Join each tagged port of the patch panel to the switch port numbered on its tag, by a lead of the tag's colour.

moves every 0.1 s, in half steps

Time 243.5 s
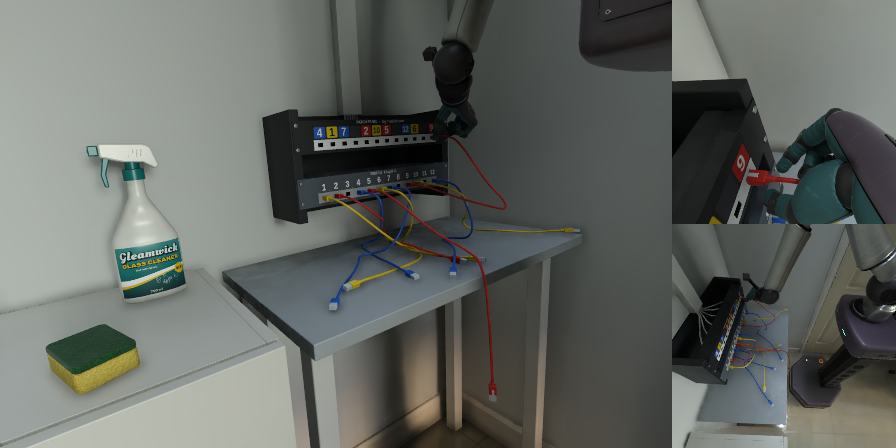C512 R573492489468571563589500545008t515530625i515564625m506544574r491540566l479539559e591378419

R555460458494520500500
R575484457492536501500t500505500i500496501
R591516463489554504500
R599546470486564504500t500505500i501495500
R603570476485572505500t500505500i501493500
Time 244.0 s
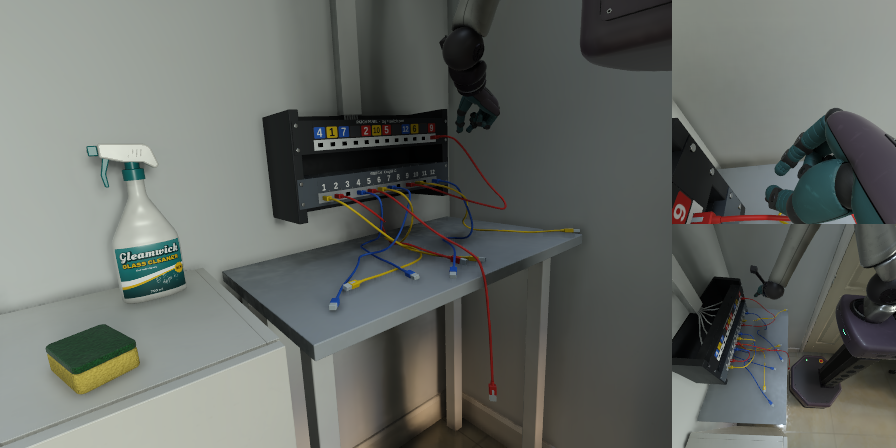C512 R588491482484574565598503521002t515535625i515560626m506544574r491540566l479539559e594374416

R605584481486576507500t500505500i501493500
R605594483486580509500t500505500i501494500
R601598485486580509500t500505500i501494499
R598602488488580511500t500504499i501494498
R596604488489580512500t500507498i501491497m500500497r500500498l500500498
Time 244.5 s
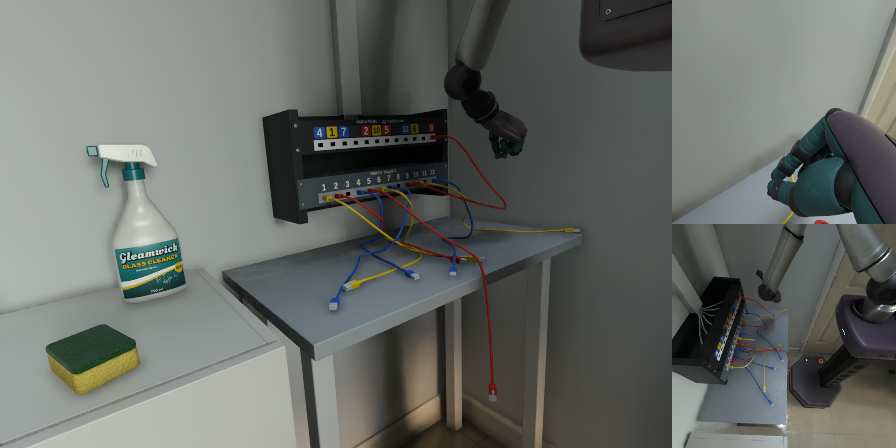C512 R609510479514580559594508467000t515540625i517552626m506544574r491540566l479539559e598388428

R594608490492578515500t500505498i501494498r500500497
R592608493495576514500m500500497l500500497
R585608497498574514500m500500497r500500497
R578604499499568513500r499501498l500500498
R568600501501562511500m500500498
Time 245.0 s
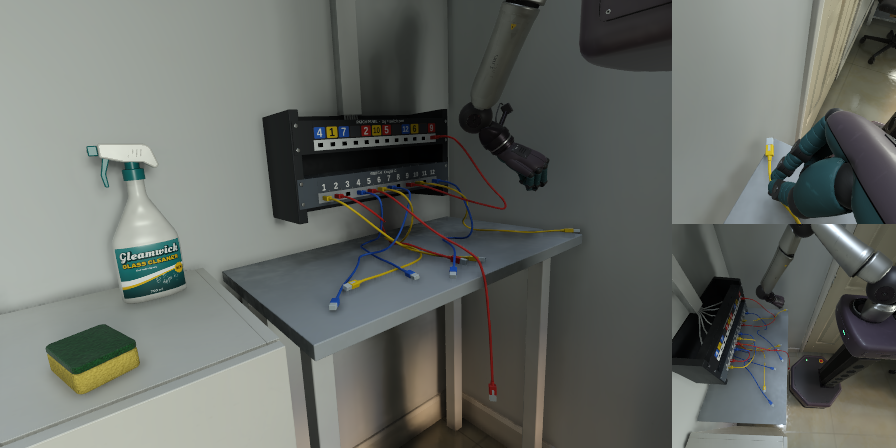C512 R628532478533584543563514424000t515541624i517552626m506544569r490540562l479540556e611409438

R558592503501550508500r500501499l500501499
R550582507502538507500t500504498r500501499
R542572510502526504500
R535562515
R525556514502506501500
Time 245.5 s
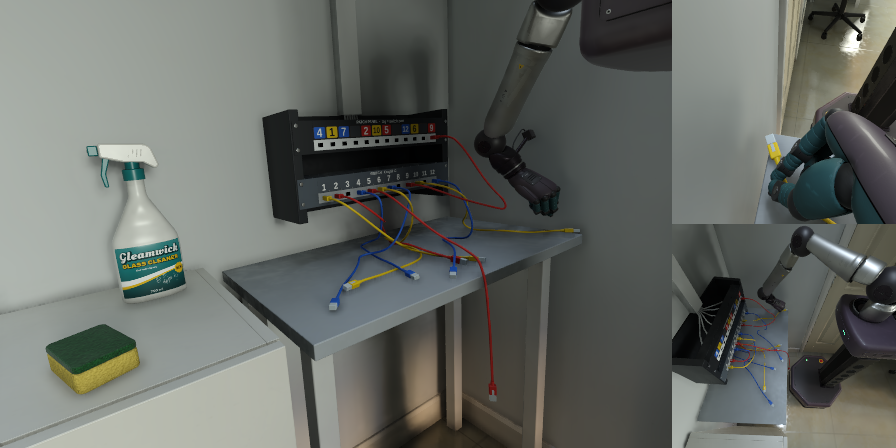C512 R638548480540585534540517410000t515540624i517551626m506544568r490541561l479541555e619428441

R515554508
R500546497i500496499
R485532487t500504499
R472514478
R463504470
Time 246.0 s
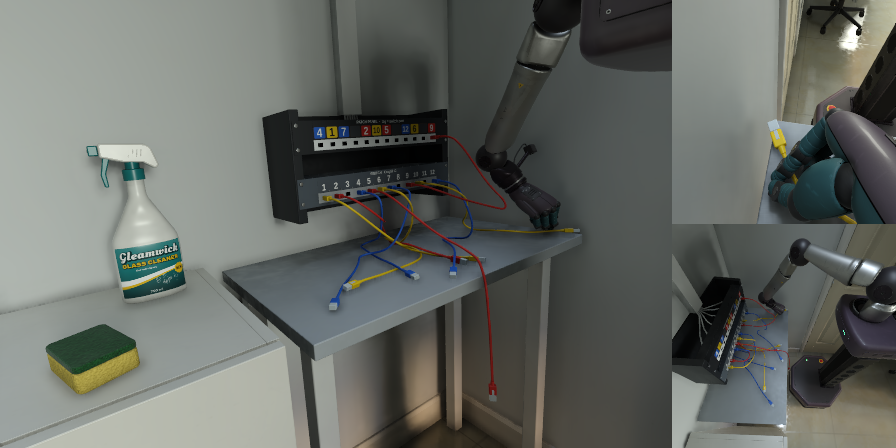C512 R638557480540585534540517410000t515539624i517550625m506544568r490541561l479541555e618436441

R460498467i501497499
R461490468t501506498i501495498
R469478475t501507498m500500499r500500499l500500499
R483462485
R495458496i501494498m500500498
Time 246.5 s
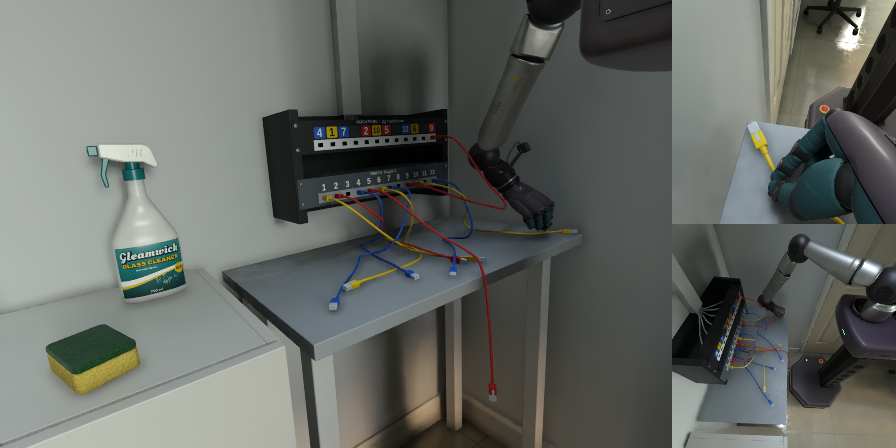C512 R631554475540585534540517410000t515540624i517551625m506544568r490541560l478541554e615431441

R501470498r500501499
Rt501507498i501493498
R501494498t501504499i501495499
Rm500500501
Rt500504499r500499501
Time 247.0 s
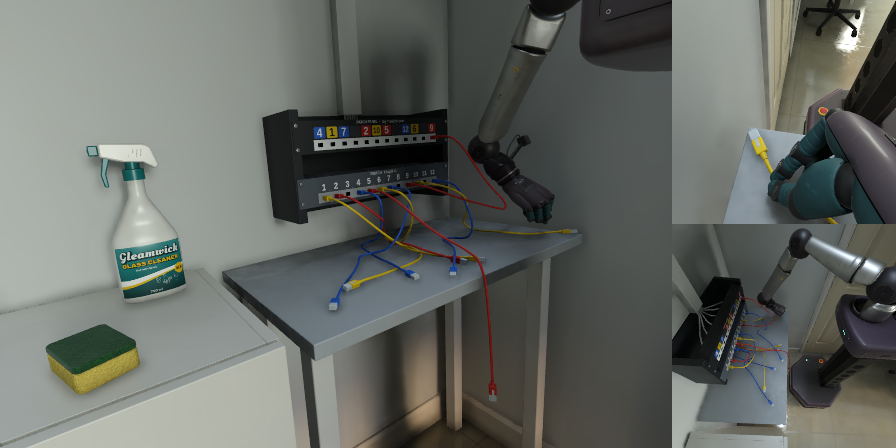C512 R632551475540585534540517410000t515539625i518550625m506544567r490542559l478541554e616428441

Ri500498499m500500502l501500501
Rt500504499i500499500m500500502r500499502l501499502
Rt500504499i500501500m500500503r500499503l501499503
Rt500503499m500500504r500500503l500499503
Rt500504499i500499500
Rt500503499i500501500r500500502
Rt500504499i500500499
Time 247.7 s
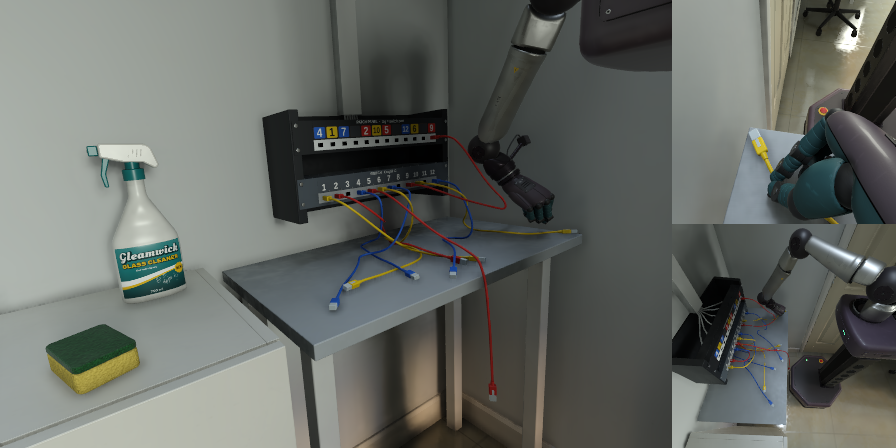C512 R632551475540585534540517410000t515539625i517551626m506544572r490541564l479539558e616428441

R501498496498504499500t500506498i500496499m500500499r500500499l500500499
R505500491495512493500m500500498r500500498l500501498
R510500485492524488500m500500497r500500497
R516502479488534484500
R518502476485538481500t501504499i501497499l501500499
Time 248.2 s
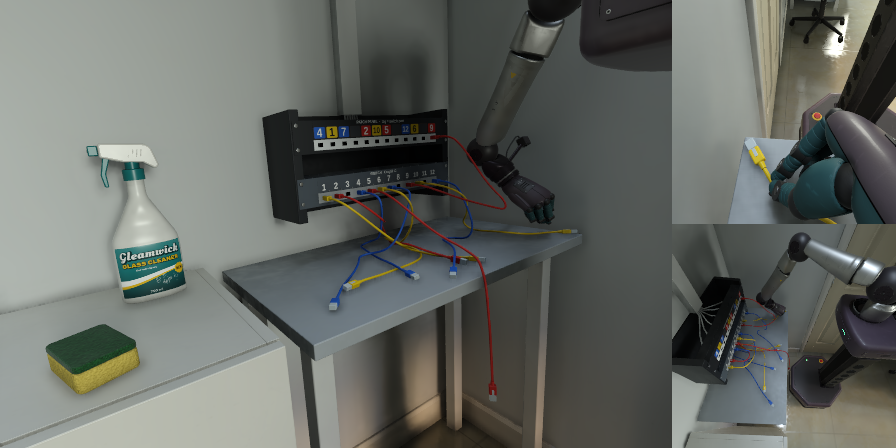C512 R633551473547584526531512406000t514540624i517551626m506544569r490541562l478540556e615432441

R517502478485538481500t501499499i500502500m500500501r500500501l501500500
R516502479486534482500t501491500i499511501m500500504r500500502l500500502
Rt500487500i498517501m500500505r500499503
Rt500489500i498518501r500499503
R501498496498504499500t500494500i499509498r500500502l500500502
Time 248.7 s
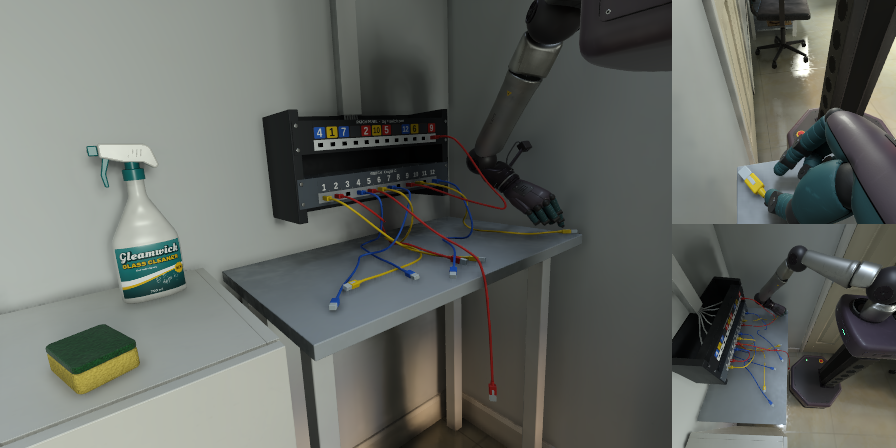C512 R636551469559580508512502401010t515529624i516564627m506544574r490540564l478540558e615442441

Rr500500502
R501498498l501499502
Rt500499500i499502500
R513502501t500498500i499503500
R530506502
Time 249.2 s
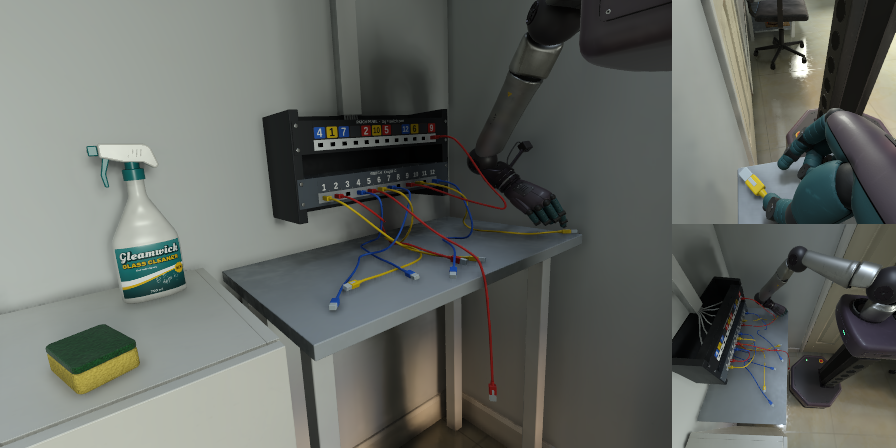C512 R637551469559580508511501401015t515526624i515568625m506544574r491540566l479539560e615442441

R540514503
R540522503
R528528501
R516526500500498500500
R507522498
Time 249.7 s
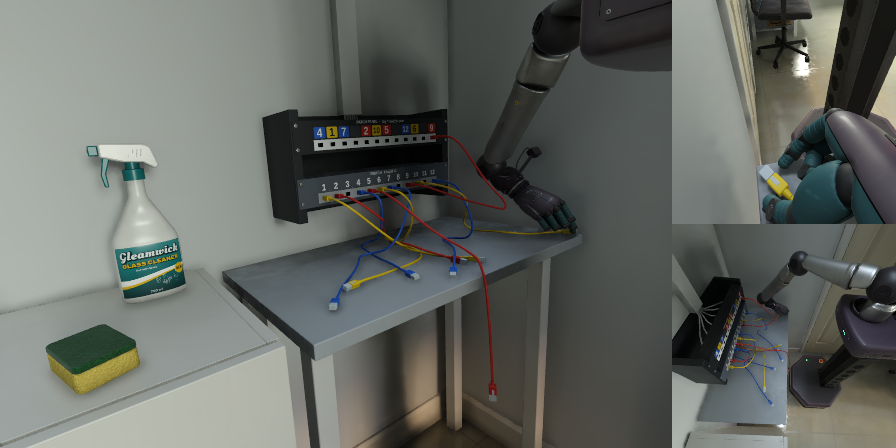C512 R644556470559580508512501401016t515525624i515569625m506544574r491540566l479539560e618447440

R503516497
hold
R498506499t500502500
Rt501507499i501494499m500500499r500501498l500500499
Rt501513497i502488497m500500497r500500497l500500497
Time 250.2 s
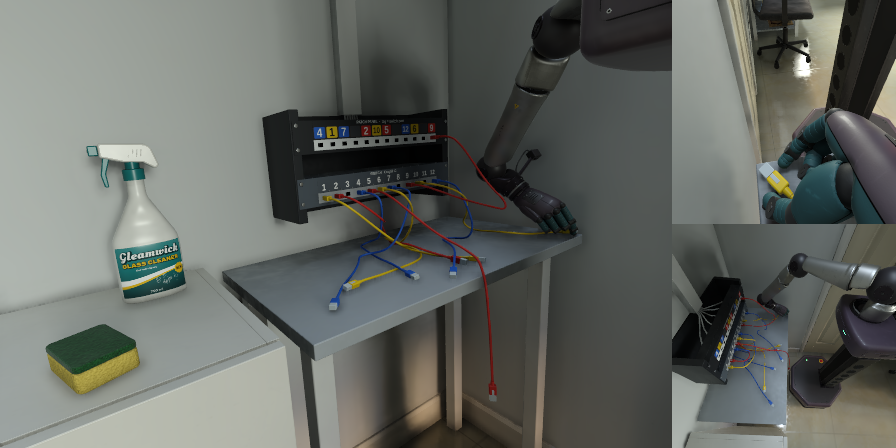C512 R644557470559580508512501401012t516529624i516567625m506544574r491540565l479539559e618449440

R500506497t501517495i502482495
Rt501515496i502485496m500500497r500500497l501500497
R498498496m500500497r500500497l501500497
R498492496t500511497m500500497
R497484497t500513496i501487496m500500497r499500497l500500498
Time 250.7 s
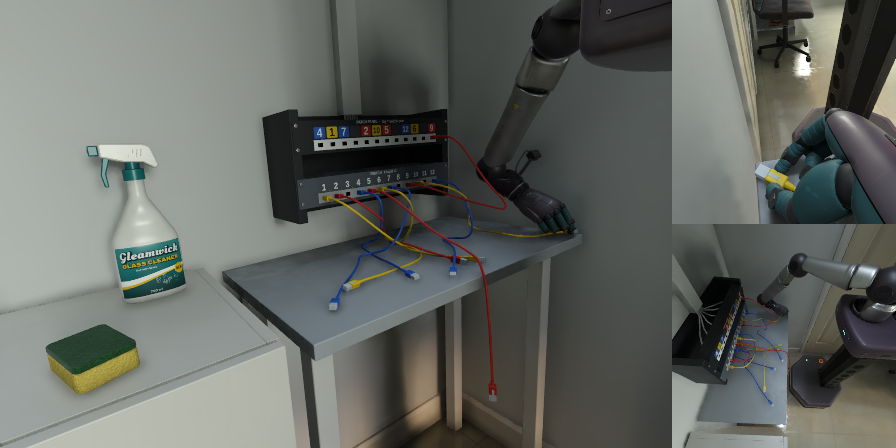C512 R643557470559580508512501401001t516536623i517560624m506544569r491540561l479539555e618449440

R495478496t500510497i501489497m500500497r499500497l500500498
R494476498t500504499i500494498m500500497l500500498
R494476498t500502500i500496499m500500497r500501498l500501498
R497482497t501503500m500500497
R497488497t501505499i500495499r500501499l500501499
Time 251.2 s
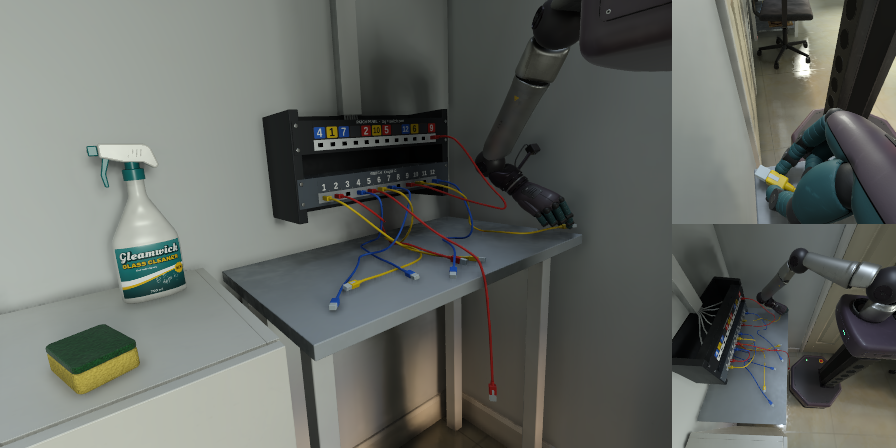C512 R642553470559580508512501401003t515534624i516560624m507544564r490540558l479540552e618444441

Rm500501498r500501499l500501499
Rt501506498i501494498r500501499
Ri501493498l500501499
Rr500501499
Rr499502499
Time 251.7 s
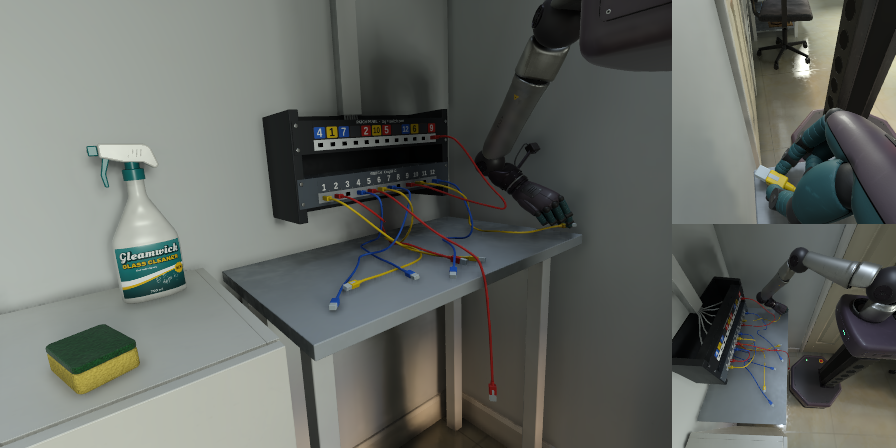C512 R642553470559580508512501401003t515535623i516560625m507545563r490542556l478542551e618444441

hold
R504492493500492500500t501508498i501492498
R506480484500480500500
R508468473499466502500t501509498i501491497
R505460464497452500500i502490497
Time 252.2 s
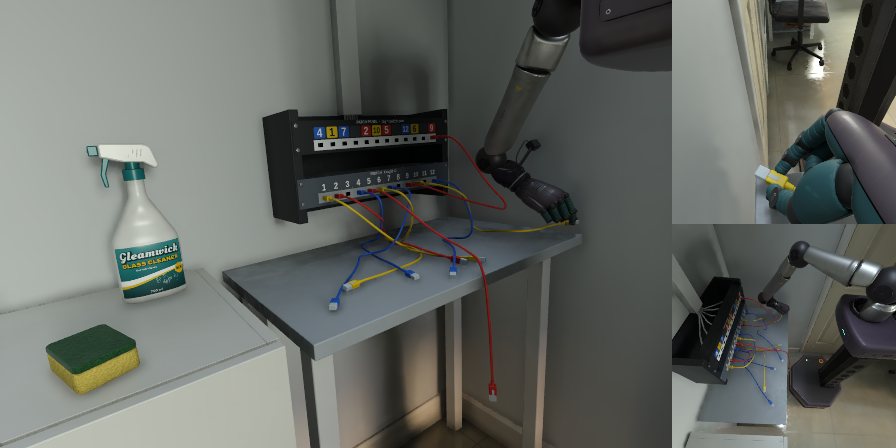C512 R643550468558580513521501402002t516535623i516560625m507545562r490543556l478542551e618438441

R499460459498444499500e467408501
R490464457498440499500e452412497
R482468457500438497500e440426495
R476472458501438498500
R472478459503436497500t502510497
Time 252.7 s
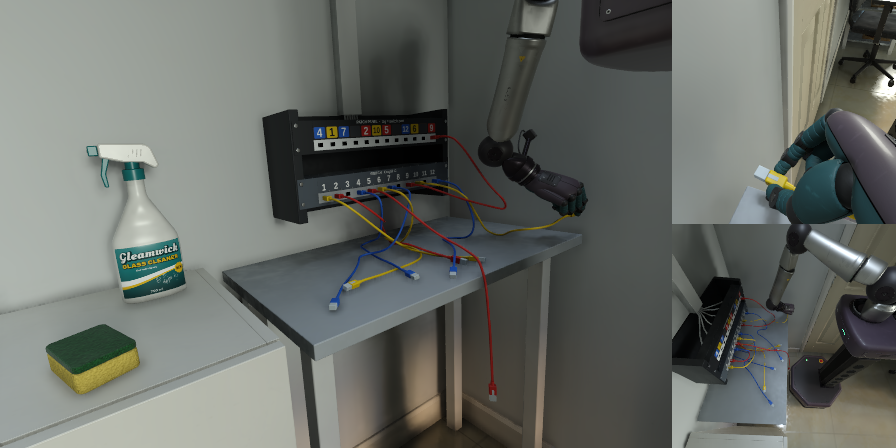C512 R640543461548580537562500421002t515535624i516560625m507545562r490543556l478542551e609421441

R469480459504436495500
R462480458504434495500
R456478456505434497500
R446476452505432497500
R437476450508432497500
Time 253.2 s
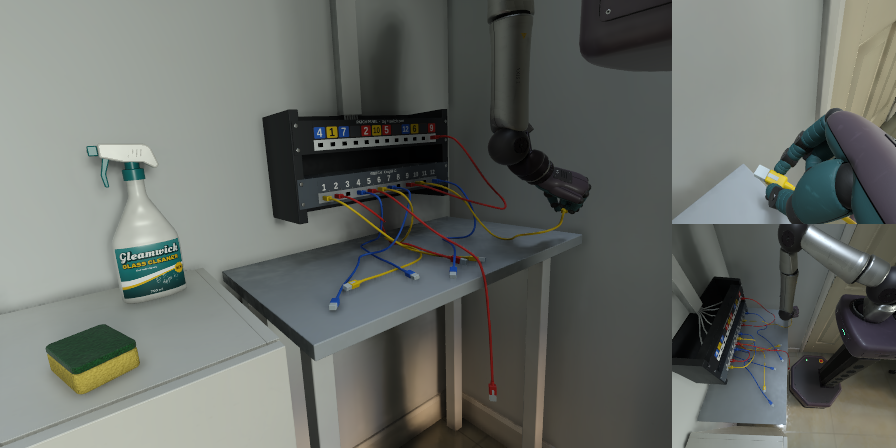C512 R631539453527577558590500457002t516535624i516560625m507545562r490543556l478542551e592414437

R426474451508430497500
R415472449511430496500
R402468448513430498500
R389464448514430499500
R382458452514434502500
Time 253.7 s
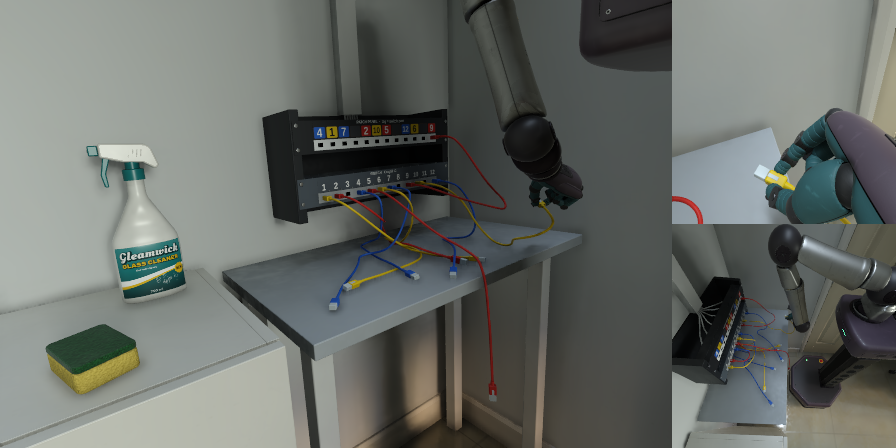C512 R611533444497571570600499505002t516535624i516560625m507545562r490543556l478542551e570416430

R378452457513438503500
R379444465512444505500t502512496i501487495
R379438474512450505500t502514495i502485494
R380432485510456504500t503517494i503483493
R382428492510462504500t502514495i502486495
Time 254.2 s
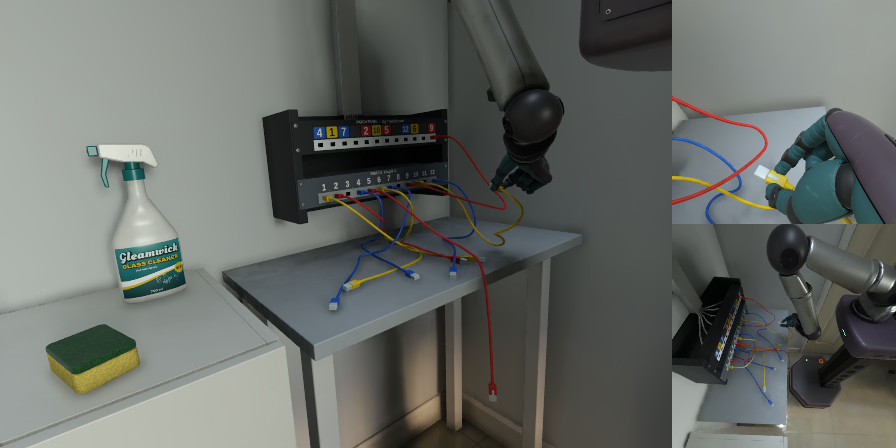C512 R585521438470566569592500540001t516536624i516559625m507545562r490543556l478542551e556411418

R384424502507466504500t502512496i502488496
R386422509505470504500t501510497i501490497
R389420520502472504500t501509497i501491497
R395422528500474503500
R403426537500478503500
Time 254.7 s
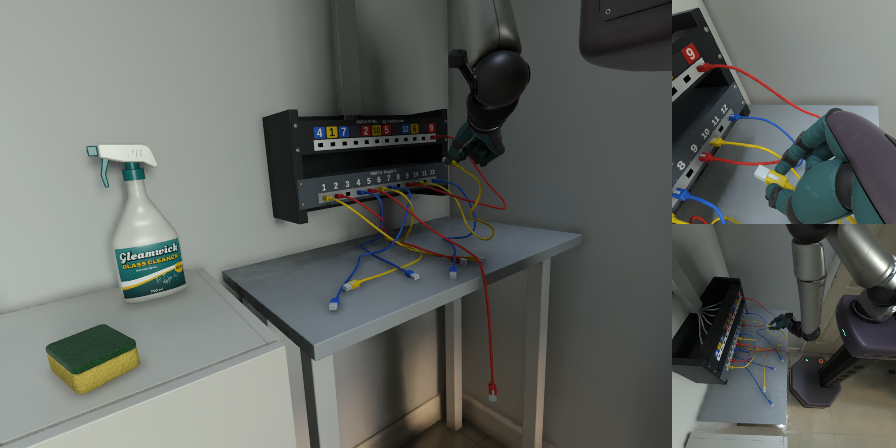C512 R562505440455563563582501557002t516536624i516560625m507545562r490543556l478542551e555392407

R409430543499480502500
R417434549496484502500
R425440552494486500500
R432446552493488499500
R438454552491488498500
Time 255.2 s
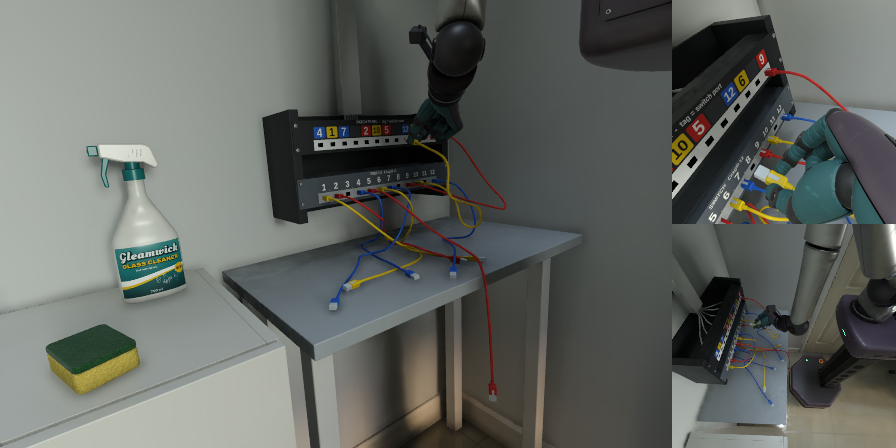C512 R545494450449565556575503566002t516535624i516560625m507545562r490543556l478542551e563376400

R444464552487490494500
R449474551484492491500
R458486548481494488500
R466496542479496484500
R474504536479498484500
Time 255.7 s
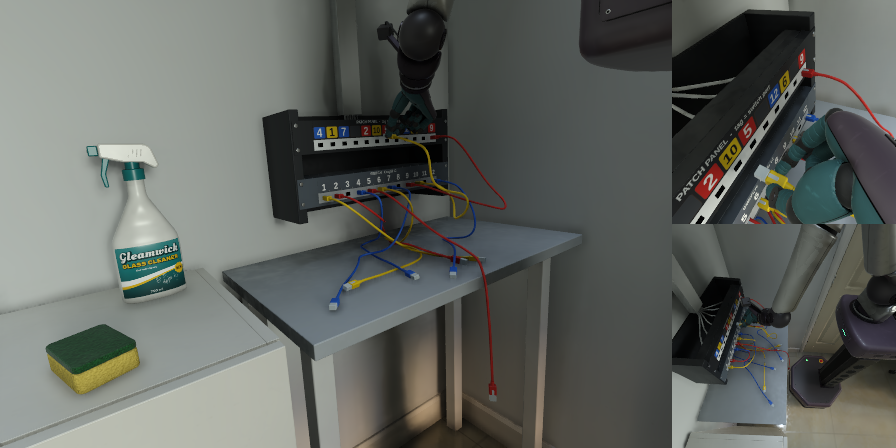C512 R536490459452575545573505568002t516535624i516560625m507545562r490543556l478542551e568371397

R478510531480500483500
R484508524485500487500
R491506513
hold
hold
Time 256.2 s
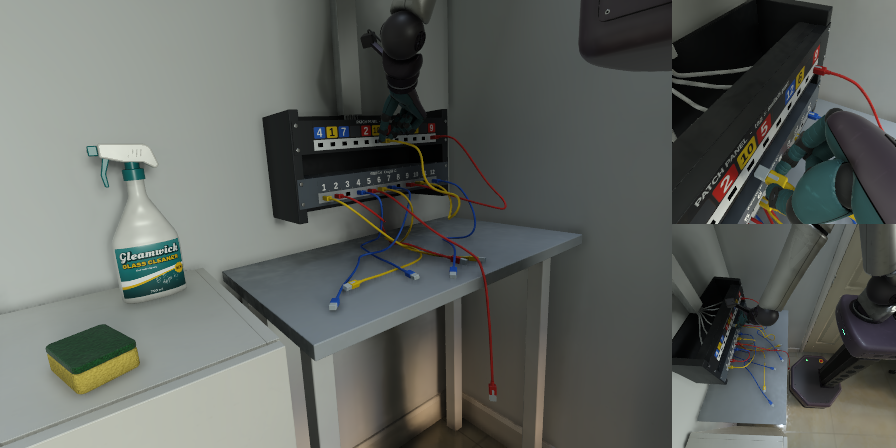C512 R533492463458582539573505568002t516535624i516560625m507545562r490543556l478542551e568372399

hold
hold
R505498504497500497500
R502496507492500493500
R501496508
R499496507
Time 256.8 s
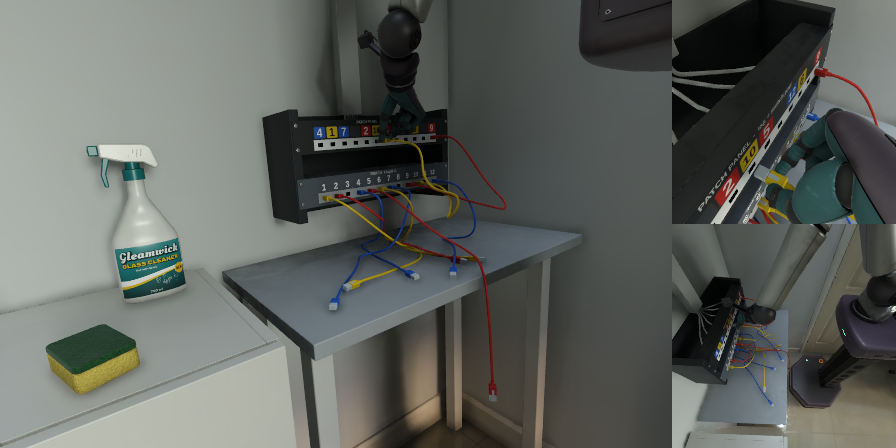C512 R533492464460584537573505568002t516535624i516560625m507545562r490543556l478542551e568372399

hold
hold
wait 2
R502500501
R499500504
R499500507
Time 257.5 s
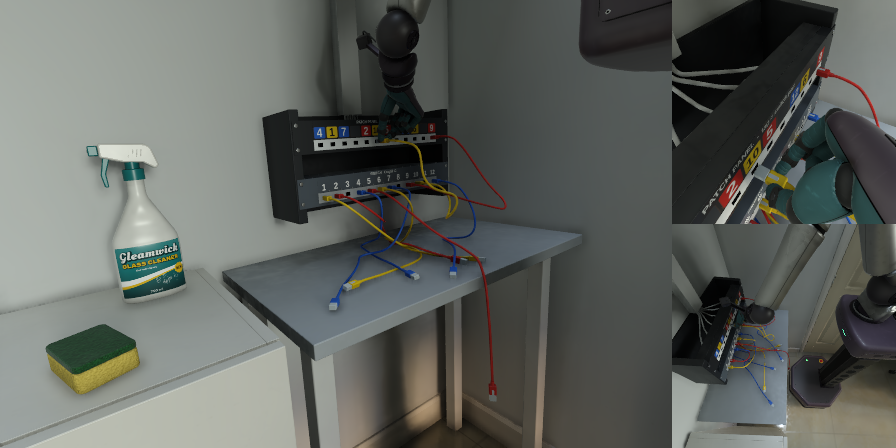C512 R532492465460584536573505568002t516535624i516560625m507545562r490543556l478542551e569372399

hold
R500498506
R499498504
hold
hold
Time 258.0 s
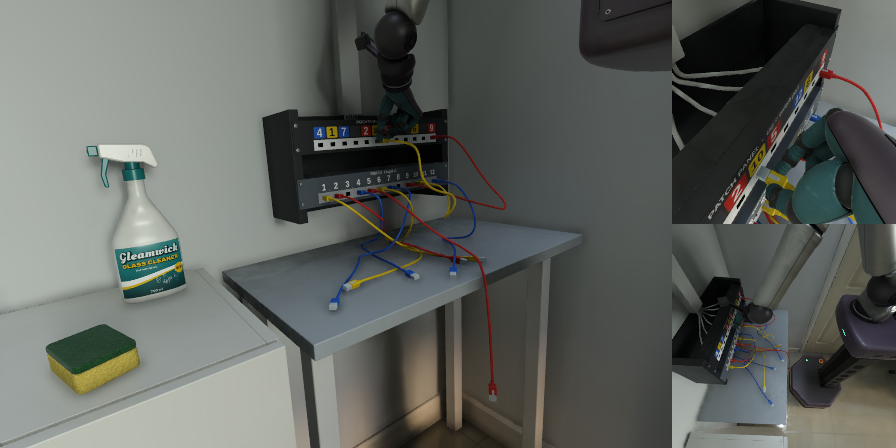C512 R532492466461584536573505568002t516535624i516560625m507545562r490543556l478542551e568372400

hold
R499498504i502489496
R496500507t502510497
R496500510
R495500512t502514496i502486495
Rt503516494i503484494
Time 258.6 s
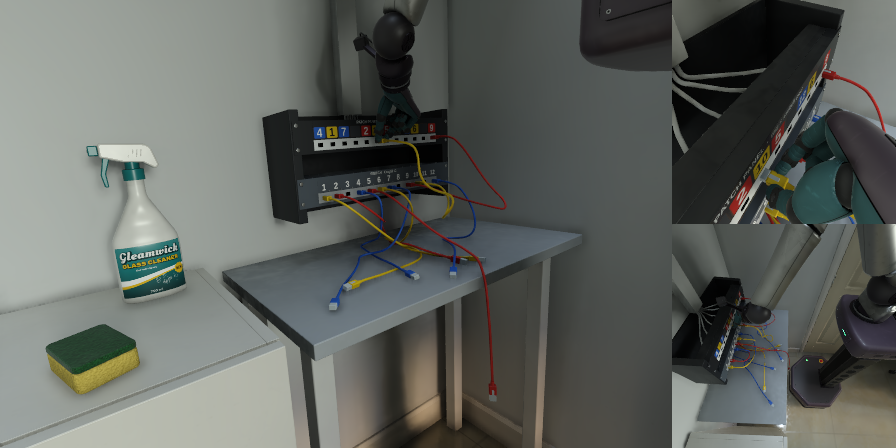C512 R531492467461584536573505568002t515535624i516559625m507545562r490543556l478542551e568373401

Rt502513495i502487495
R500498500t502504499i501495499
R503498497t501498500i500501500
hold
R501500496t501499500
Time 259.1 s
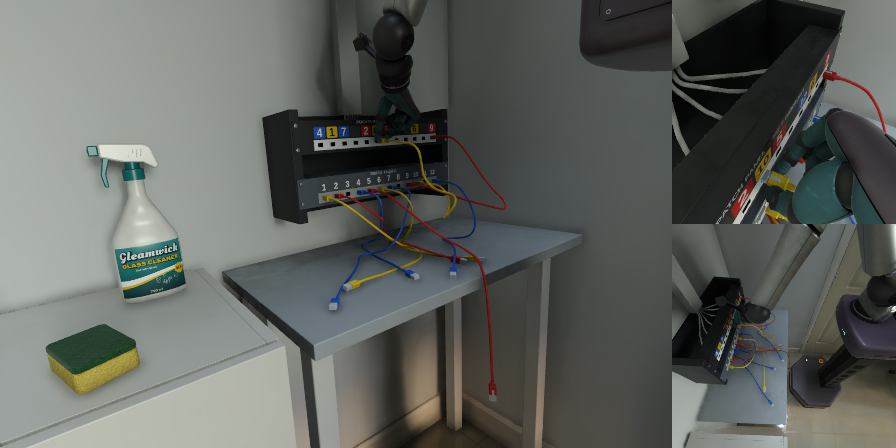C512 R531492467461584536573505568004t515534624i516561625m507545562r490543556l478542551e568373401

R504502493503506503500
R506502490509512505500
R509504487513516506500
R509504487515520508500
R508504485515522508500
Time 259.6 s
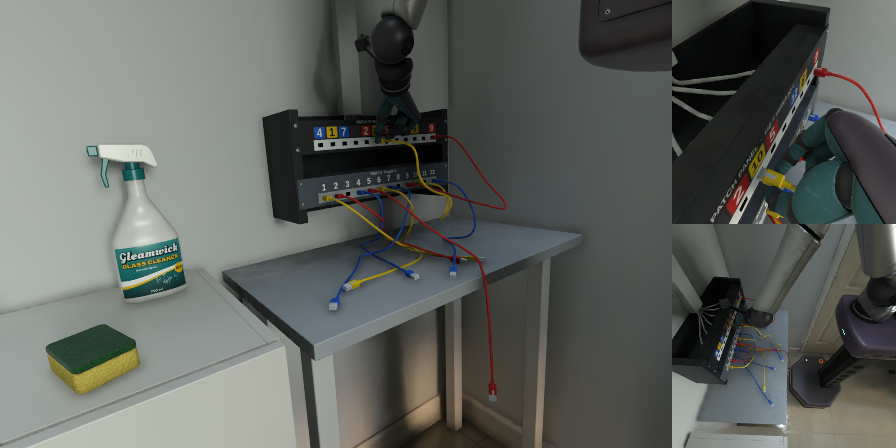C512 R532493466461581544578504562005t515533624i516561625m507545562r490543556l478542551e565374400

R508504485517522507500
R509504484517522507500
R509504484519522506500
R509504487516520506500
R506504490513518503500t500499500m500499503r500499502l500499502
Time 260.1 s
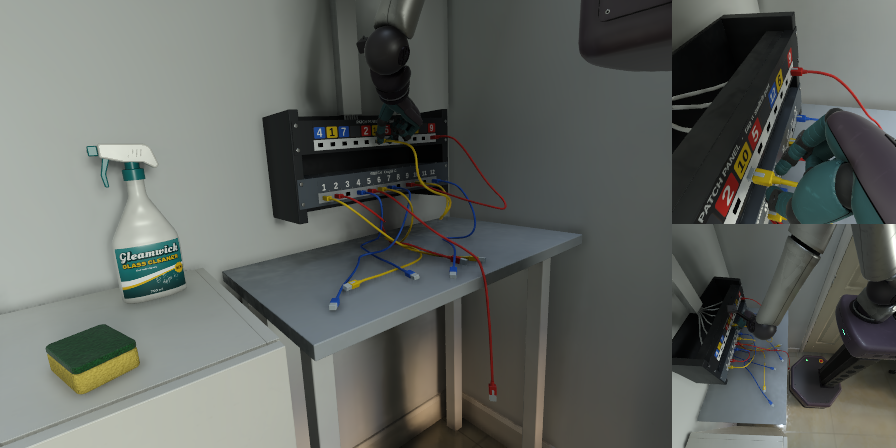C512 R533493463465573558587501550004t515533624i516561625m507545562r490543556l478542551e559378398

R505502494509512502500t500498500i500501500m500499504r500499504l501498503
Rt500498501m500499508r501497505l501498505
Ri499502501r500499506l500499503
Rm500500503r500500504l500500502
Rm500500502r500501504l500500502
